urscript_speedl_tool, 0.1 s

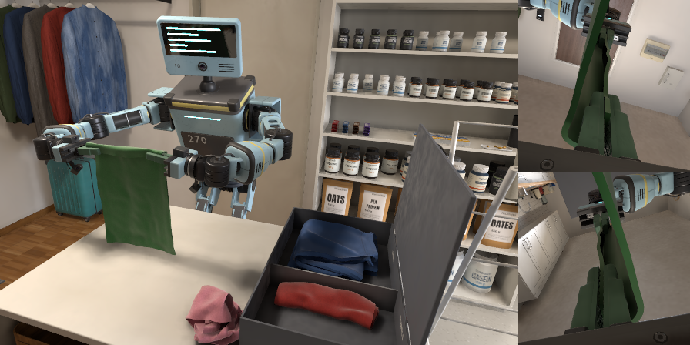R -489 319 1009, 95 -8 -31, 31 -5 95, 3. L -301 308 944, -95 -9 30, -30 6 -95, 3. Base. Camera 1467, 1 35 94, 100 -4 0

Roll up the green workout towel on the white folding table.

speedl(in_tool([0.020, -0.006, -0.001, 0.02, 0.03, 0.64]), a=5) # right
rq_move(254) # right
speedl(in_tool([0.014, 0.018, -0.001, 0.05, 0.02, -0.65]), a=5) # left
rq_move(254) # left
set_base([0.000, 0.000, 0.00])
